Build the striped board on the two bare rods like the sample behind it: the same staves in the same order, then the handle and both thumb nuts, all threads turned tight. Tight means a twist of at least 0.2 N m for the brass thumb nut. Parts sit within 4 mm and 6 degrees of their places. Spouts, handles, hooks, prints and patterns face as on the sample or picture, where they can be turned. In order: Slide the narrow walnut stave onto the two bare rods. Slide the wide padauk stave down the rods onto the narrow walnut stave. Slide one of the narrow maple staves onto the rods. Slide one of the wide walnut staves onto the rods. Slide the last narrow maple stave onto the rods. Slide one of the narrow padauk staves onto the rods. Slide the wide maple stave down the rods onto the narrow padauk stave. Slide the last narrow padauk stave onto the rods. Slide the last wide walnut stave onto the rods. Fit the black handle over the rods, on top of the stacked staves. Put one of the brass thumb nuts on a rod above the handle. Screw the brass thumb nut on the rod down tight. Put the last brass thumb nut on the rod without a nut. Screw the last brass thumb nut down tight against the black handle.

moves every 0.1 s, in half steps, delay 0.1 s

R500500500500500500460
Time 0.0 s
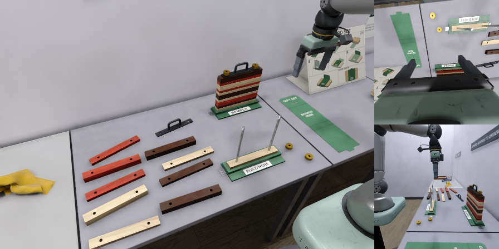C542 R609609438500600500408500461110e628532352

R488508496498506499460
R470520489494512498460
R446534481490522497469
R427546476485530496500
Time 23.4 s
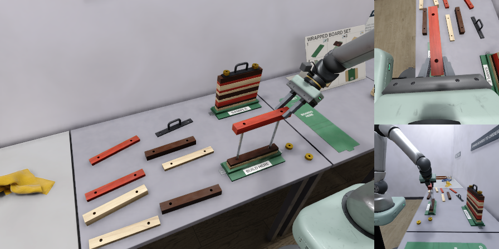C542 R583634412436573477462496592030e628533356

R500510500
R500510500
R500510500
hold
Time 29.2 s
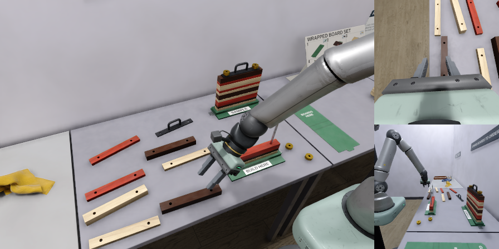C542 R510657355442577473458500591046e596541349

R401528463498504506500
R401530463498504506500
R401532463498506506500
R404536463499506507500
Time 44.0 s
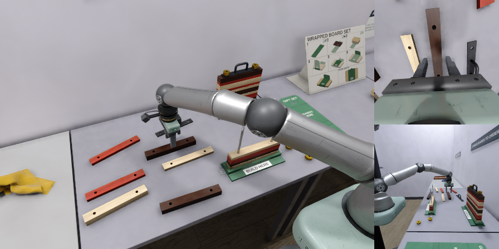C542 R485681421500600500459500591047e551598364

R500538500
R499524502
R500512500e496510492
Re496506492
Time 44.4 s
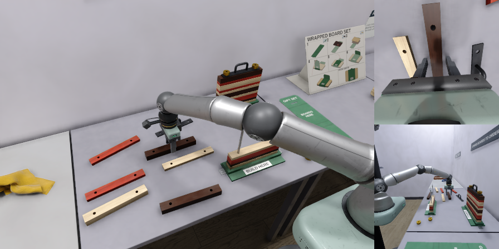C542 R485687421500600500459500591047e550601364

hold
hold
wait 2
R500500500500500500460
R500500500500500500460
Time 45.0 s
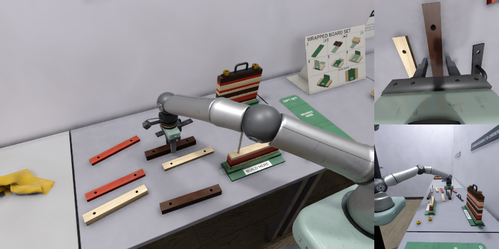C542 R485687421500600500459500591047e550601364

R500500500500500500462
hold
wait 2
R500484500
R501466498
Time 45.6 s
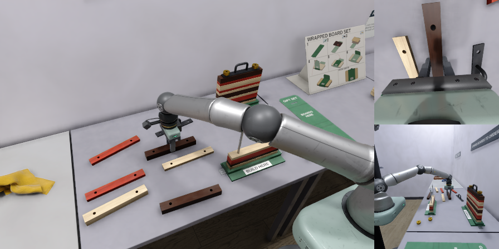C542 R485687421500600500459500591029e550601364

R508442499
R517424498
R538414495
R560416490
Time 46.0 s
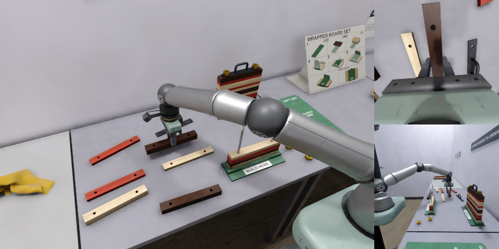C542 R487675421500600500459500591029e552593362

R577426488
R587436488
R593440488501502498500
R591442487
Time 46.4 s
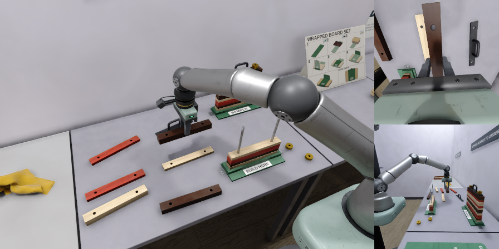C542 R505657418499600500459500591029e564568352

R591442487
R593442488498502499500
R592442485e564438472
R592442485e567442472
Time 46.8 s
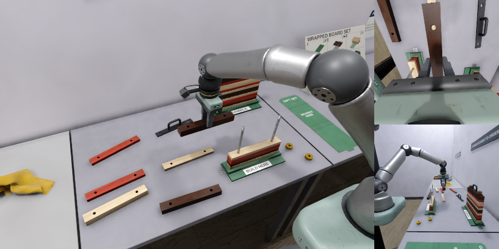C542 R523646415499600500460500592029e575556348

R591444484
R591444484
R590446481
R593448478
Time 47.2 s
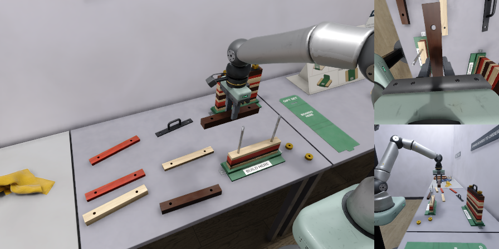C542 R543634412499600500460500592029e592543342

R589456477
R579472476
R556504482
R536528488500502500500
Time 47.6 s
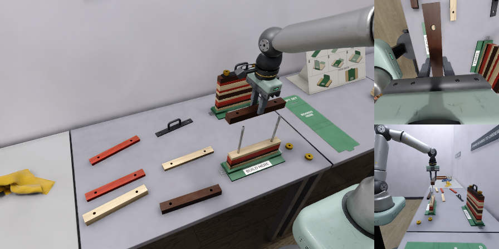C542 R562625407499600500460500592029e614534340

R515530494
R506518499
R500508500
hold
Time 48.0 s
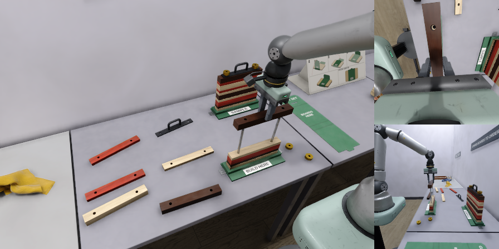C542 R567631405499600500461500592029e617533341

R500500500
hold
hold
R500500500501500498500
R500502500504500498500
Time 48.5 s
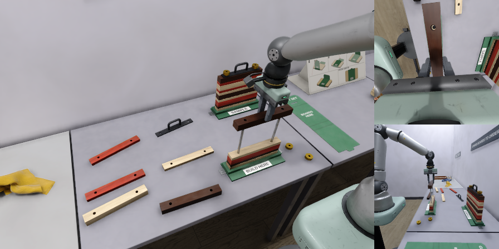C542 R567631405500600500461500592029e617533341

R500506500504500498500
R500508500504500498500
R498510499504500498500
R498510499
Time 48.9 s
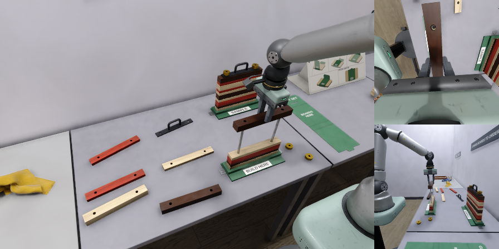C542 R567633405501600503461498592029e617533340

R500510497503500500500
R501510498
R500510500
R500510500
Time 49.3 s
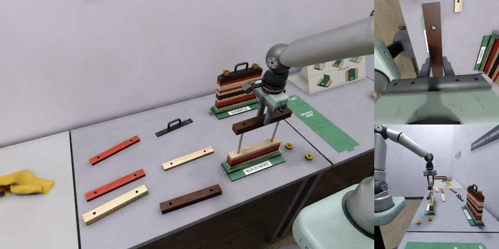C542 R567635405501600505461496592029e616533340

R500510500
R500510500
hold
hold
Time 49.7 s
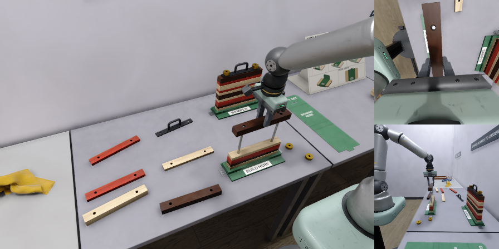C542 R567637405501600505461496592029e614534340

hold
R500520500496500499500
R500542500491500498500
R499558502
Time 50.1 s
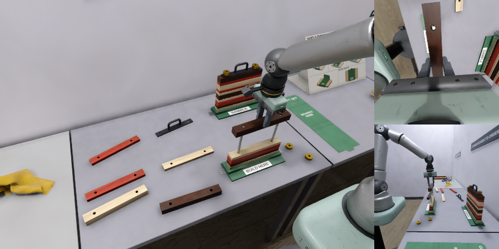C542 R567640405502600502461498592029e609535341

R502562501499500502500
R502564501e452520508
R502564501499500502500
R502560501499500502500
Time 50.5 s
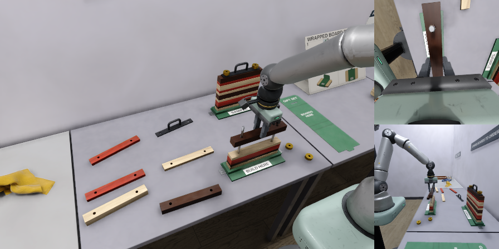C542 R567653405501600501461500592029e601538342

R502554501
R500538500
R500522500
R502510501
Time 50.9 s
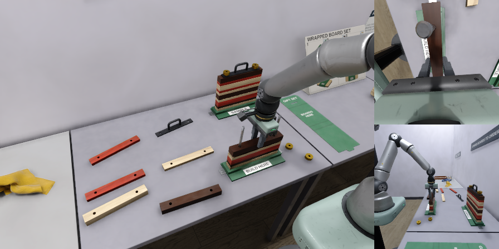C542 R567665405501600500461500592029e592543346

R500502500500500503500
hold
hold
R500500500499500502517
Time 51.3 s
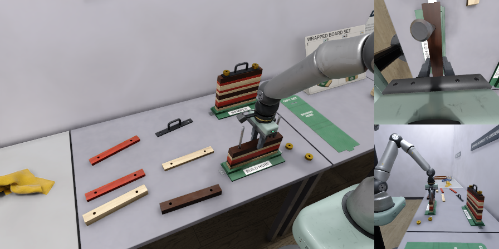C542 R567665405500600500461500592029e592543346

hold
hold
hold
hold
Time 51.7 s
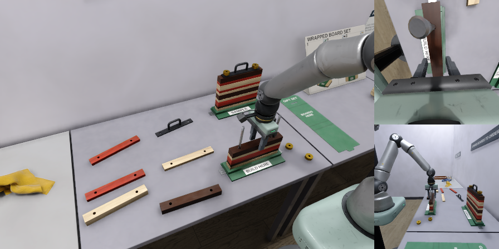C542 R567665405500600500461500592046e592543347

hold
R499486502
R497468503
R491446505
R481432510
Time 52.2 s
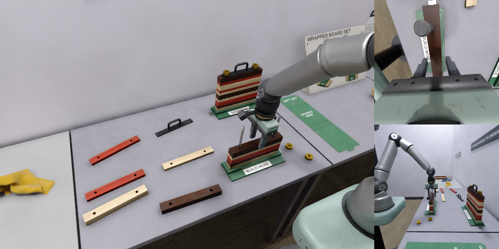C542 R567661406500600500461500592046e596541345

R463442524500498500500
R442464536
R420490538500498500500
R407510535499498502500
